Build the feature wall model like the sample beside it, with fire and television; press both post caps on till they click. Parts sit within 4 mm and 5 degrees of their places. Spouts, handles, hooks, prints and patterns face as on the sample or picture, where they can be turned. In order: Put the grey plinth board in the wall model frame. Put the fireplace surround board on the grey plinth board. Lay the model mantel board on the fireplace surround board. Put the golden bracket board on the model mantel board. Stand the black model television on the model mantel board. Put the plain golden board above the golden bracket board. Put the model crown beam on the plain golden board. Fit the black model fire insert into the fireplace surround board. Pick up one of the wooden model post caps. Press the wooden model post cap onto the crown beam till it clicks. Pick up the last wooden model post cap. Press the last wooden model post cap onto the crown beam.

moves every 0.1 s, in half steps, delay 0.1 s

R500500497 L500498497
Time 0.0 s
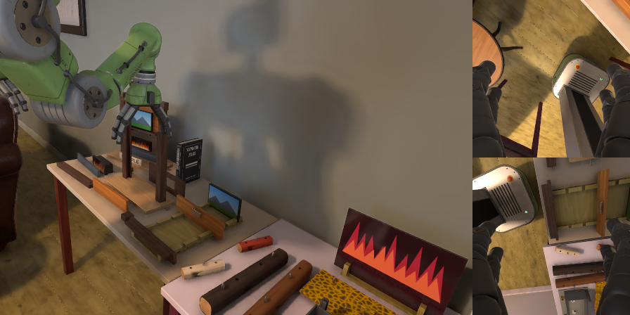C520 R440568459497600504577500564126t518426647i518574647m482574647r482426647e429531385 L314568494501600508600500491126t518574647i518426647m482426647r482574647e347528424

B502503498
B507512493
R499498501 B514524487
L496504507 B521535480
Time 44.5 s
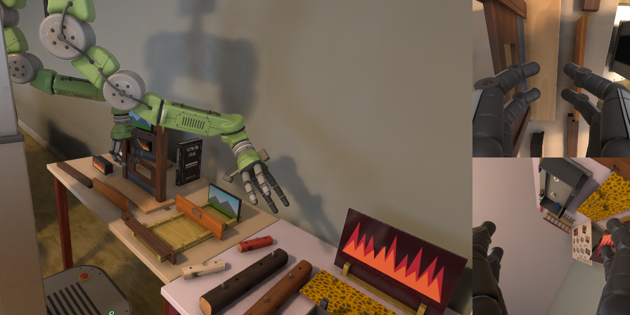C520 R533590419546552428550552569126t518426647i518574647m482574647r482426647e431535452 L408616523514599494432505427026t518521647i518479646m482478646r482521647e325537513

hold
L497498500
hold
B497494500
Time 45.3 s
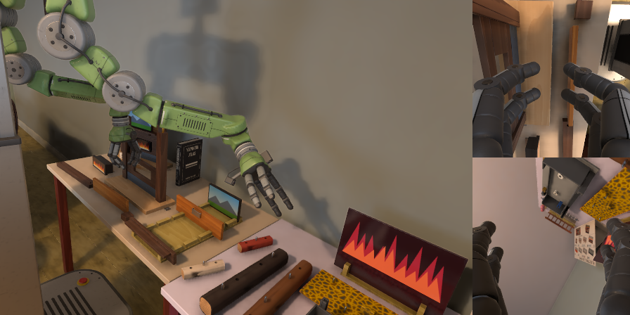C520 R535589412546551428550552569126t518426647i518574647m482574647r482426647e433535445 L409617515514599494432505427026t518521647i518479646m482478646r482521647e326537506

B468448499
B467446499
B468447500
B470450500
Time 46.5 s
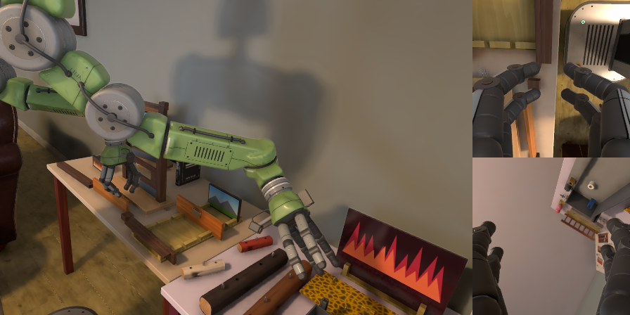C520 R548589362546552428550552569126t518426647i518574647m482574647r482426647e446535394 L423616465514599494432505427026t518521647i518479646m482478646r482521647e340537455

hold
hold
hold
hold
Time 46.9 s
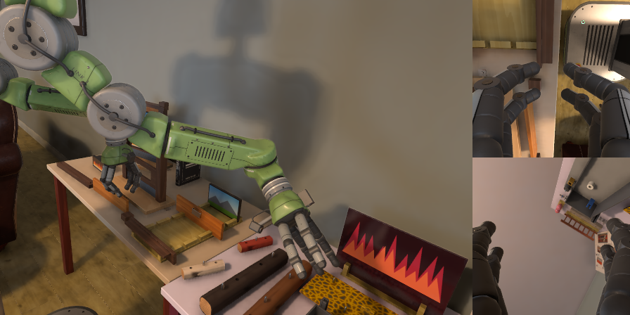C520 R549590361546552428550552569126t518426647i518574647m482574647r482426647e447535394 L423616465513599495432505427026t518521647i518479646m482478646r482521647e341537456

hold
hold
L507504496t500505500i500495500m500495500r500505500
L519510488501500501500t500510500i500490500m500490500r500510500
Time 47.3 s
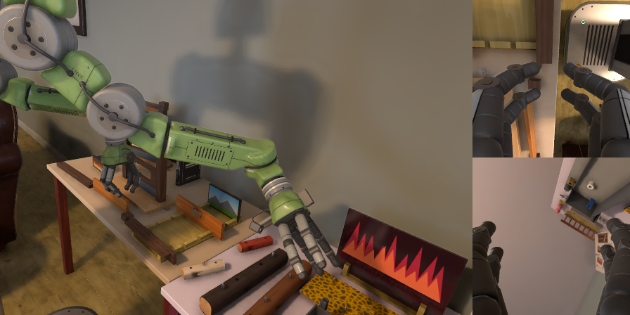C520 R549590362546552428550552569126t518426647i518574647m482574647r482426647e447535394 L424617465514599494432505427029t518523647i518478647m482478646r482522647e341538456

L532516478503500506500t500514500i500486500m500486500r500514500
L545522472504500507500i500489500r500511500
L559530466505500509500
L566536462505500509500
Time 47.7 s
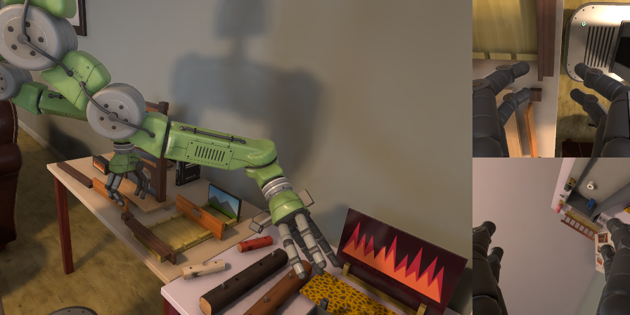C520 R549590362546552428550552569126t518426647i518574647m482574647r482426647e447535394 L431621460509600497432504427054t518535647i518465647m482465646r482535647e349539458

L565536461505500509500
L555538465504500507500
L539538474503500506500
L524536485
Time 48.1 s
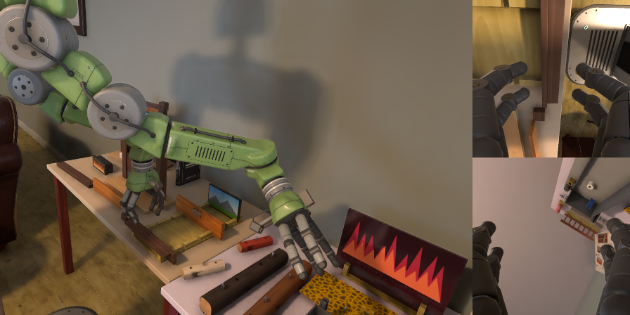C520 R549590362546552428550552569126t518426647i518574647m482574647r482426647e447535394 L445630452502600501432502427056t518536647i518464647m482464646r482536647e369540457

L510530493
L503520497
L499510499
hold
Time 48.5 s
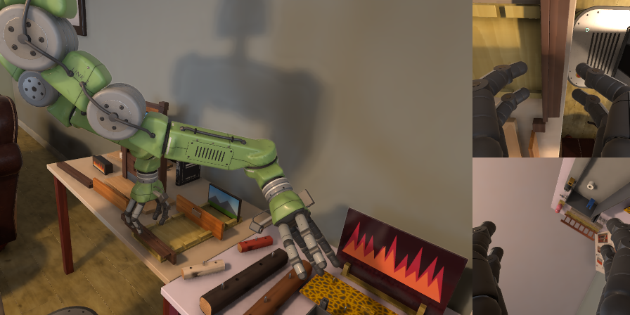C520 R549590362546552428550552569126t518426647i518574647m482574647r482426647e447535394 L447635451502600501432502427056t518536647i518464647m482464646r482536647e376540456

hold
hold
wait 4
L499508499t500499500i500501500m500501500r500499500
L499518499t500494499i500509499m500509499r500491499
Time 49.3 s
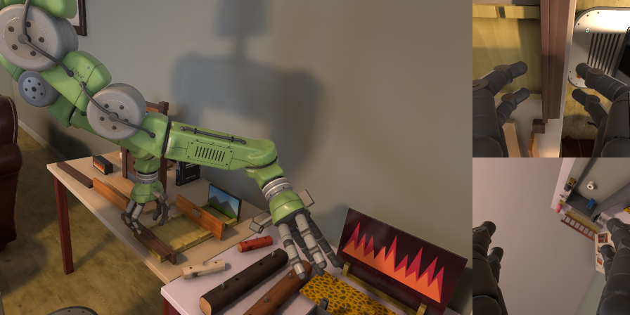C520 R549590362546552428550552569126t518426647i518574647m482574647r482426647e447535394 L447636450502600501432502427056t518536647i518464647m482464646r482536647e376540456

L499526499503500500500t500498500i500502500m500502500r500498500
L499530499t500495499i500507499m500506499r500493499
L497530497t500500501i500499501m500499501r500501501
L497528500
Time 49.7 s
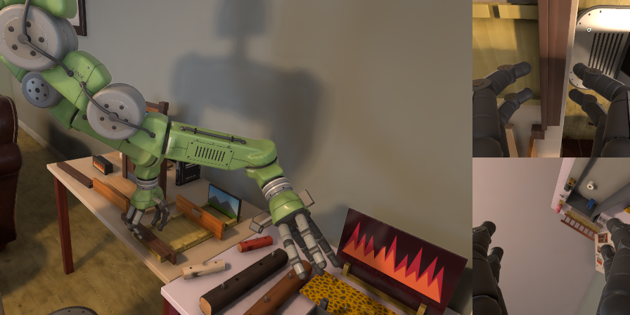C520 R549590362546552428550552569126t518426647i518574647m482574647r482426647e447535394 L447641450501600503432503427048t518533646i518469646m482469646r482531646e379541455

L497524500
L497516500i500499500m500499500r500501500
L497508500
hold
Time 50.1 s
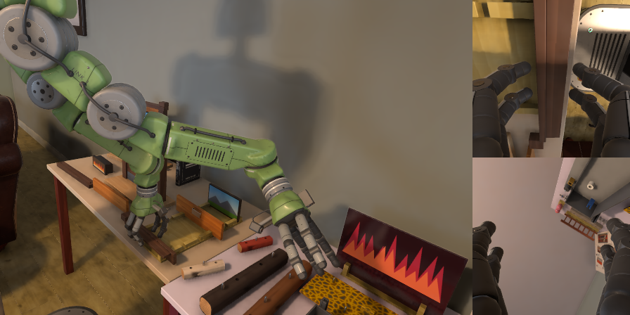C520 R549590362546552428550552569126t518426647i518574647m482574647r482426647e447535394 L447646450502600503432503427049t518533647i518468647m482468647r482532647e382541455

hold
Lt500496500i500503500m500503500r500497500
Lt500494500i500505500m500505500r500495500
Lt500494500i500505500m500505500r500495500
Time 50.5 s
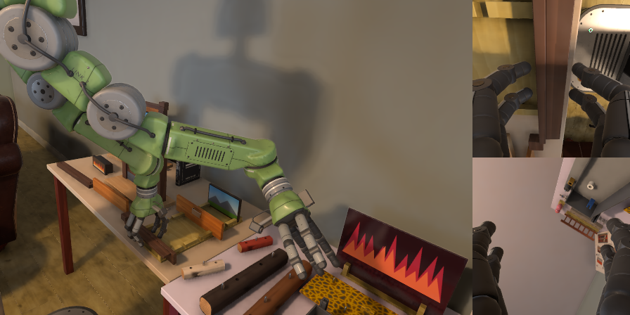C520 R549590362546552428550552569126t518426647i518574647m482574647r482426647e447535394 L447647450502600503432503427045t518531647i518469647m482469647r482531647e382541455

Lt500494500i500505500m500505500r500494500
Lt500494500i500506500m500505500r500494500
Lt500494500i500505500m500505500r500494500
Lt500499500i500501500m500505500r500494500
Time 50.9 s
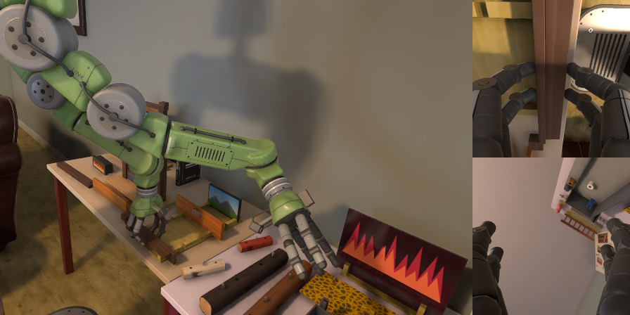C520 R549590362546552428550552569126t518426647i518574647m482574647r482426647e447535394 L447647450502600502432503427033t518524647i518474647m482474647r482524647e382541455

Lt500494498i500507498m500506498r500494498
Lt500486495i500519494m500518494r500483494
Lt500479492i500529488m500528489r500473488
Lt500478491i500532486m500530487r500471487
hold
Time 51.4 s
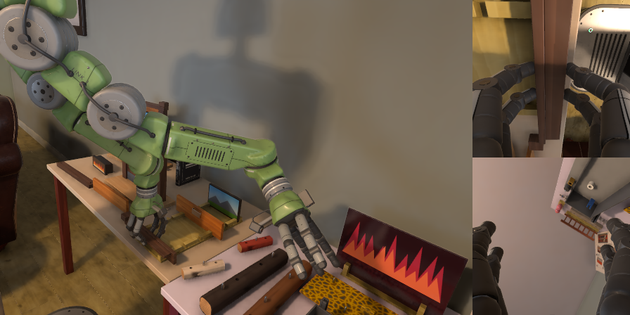C520 R549590362546552428550552569126t518426647i518574647m482574647r482426647e447535394 L447647450502600502432503427030t518522647i518476647m482476646r482522646e382541455

Li500531487
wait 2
L500488500
L500476500
L497462500
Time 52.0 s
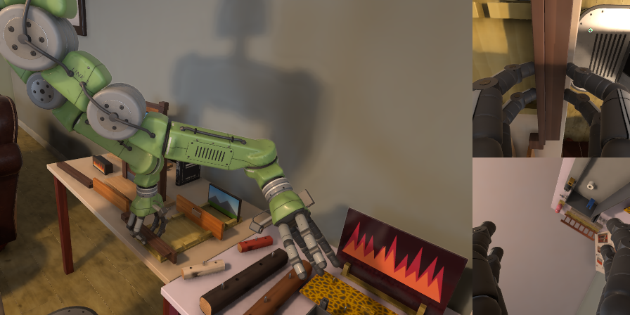C520 R549590362546552428550552569126t518426647i518574647m482574647r482426647e447535394 L447645450502600502432503427029t519521647i518476646m482476646r482522646e381541455

L497452500
L497448500
L500446500
L500458500
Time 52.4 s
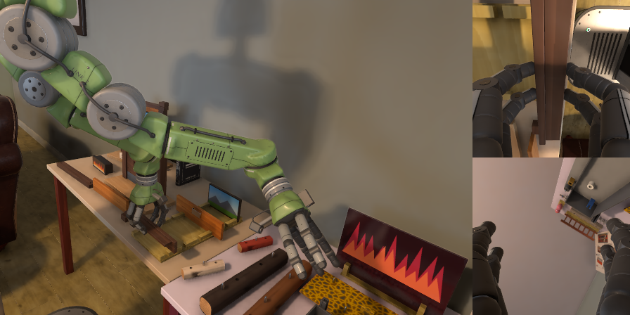C520 R549590362546552428550552569126t518426647i518574647m482574647r482426647e447535394 L447634450502600502432503427029t519521647i518476646m482476646r482522646e376540456

L497472500
L497486500
hold
hold
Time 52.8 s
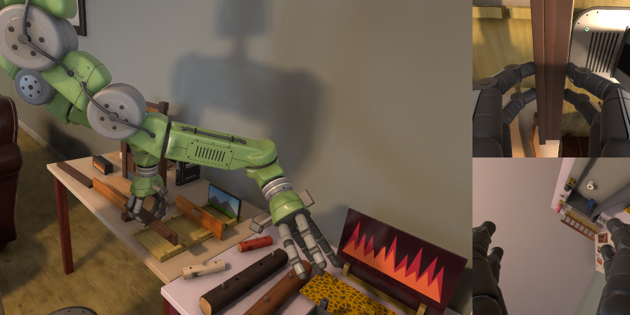C520 R549590362546552428550552569126t518426647i518574647m482574647r482426647e447535394 L447630450502600502432503427029t519521647i518476646m482476646r482522646e374539456

hold
L497486503
L497470508
L497450520500496500500
L496436531500494500500
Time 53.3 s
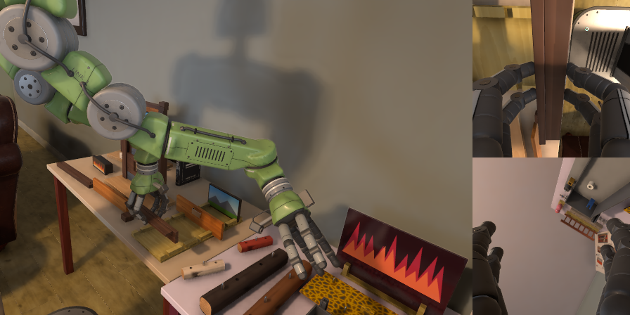C520 R549590362546552428550552569126t518426647i518574647m482574647r482426647e447535394 L447627451502600502432503427029t519521647i518476646m482476646r482522646e373539456

L497424541501494499500
L497416547500492497500
L497414549500492497500
L496414551500492500500
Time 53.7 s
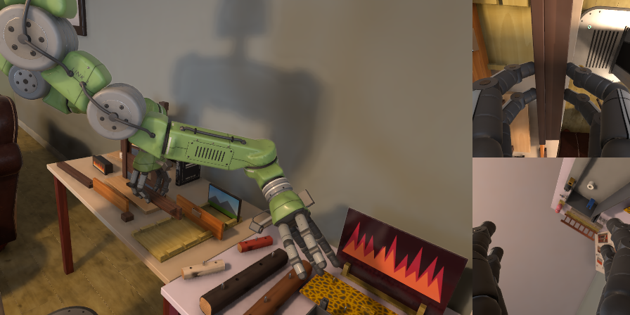C520 R549590362546552428550552569126t518426647i518574647m482574647r482426647e447535394 L447612459503600502436504424029t519521647i518476646m482476646r482522646e369536458

L496414551500492500500e500484508
L497414549500490500500e503486509
Re500500500 L497414549501490499500e507480507
L497416549501492499500
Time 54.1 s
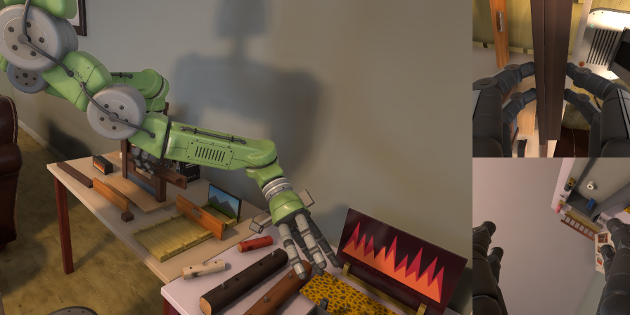C520 R549590362546552428550552569126t518426647i518574647m482574647r482426647e447535394 L447594470504600502441504420029t519521647i518476646m482476646r482522646e367532460

L496414551500492500500
L493414551500492500500
L491418552
L489418555501498501500
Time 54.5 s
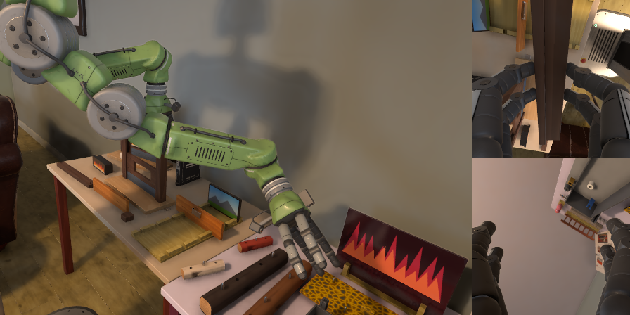C520 R549590362546552428550552569126t518426647i518574647m482574647r482426647e447536394 L447575481505600502446505416029t519521647i518476646m482476646r482522646e369526462

L483420558
L476424559499502501500
L464434561498510504500
L453446564498516504500e502480520
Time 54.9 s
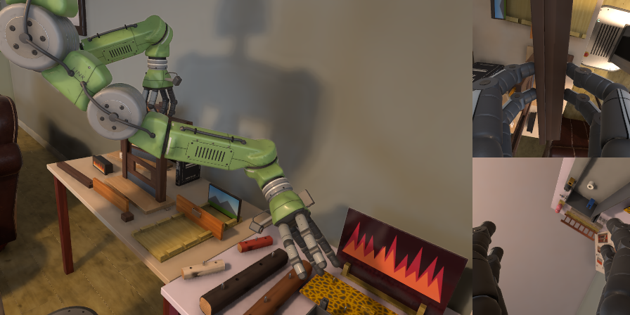C520 R549590362546552428550552569126t518426647i518574647m482574647r482426647e447536394 L444559493505600502446504416029t519521647i518476646m482476646r482522646e371518465

L440468562500524506500e494496517
L432490562498528507500
L426510559498524507500
L425522557498518504500
